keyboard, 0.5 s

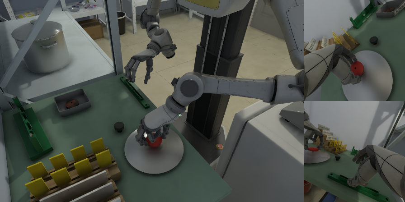R -56 546 758, -17 81 -56, -72 -49 -49, 62, tips 12 12 134, 25 90 136, 6 89 135, -11 90 131. L 4 577 464, 0 100 0, 93 0 36, 50, tips 13 -16 134, 26 -82 136, 7 -83 135, -11 -46 60. Base. Camera 1476, 0 66 75, 100 0 0

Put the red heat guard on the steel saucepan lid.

L> f18 x15
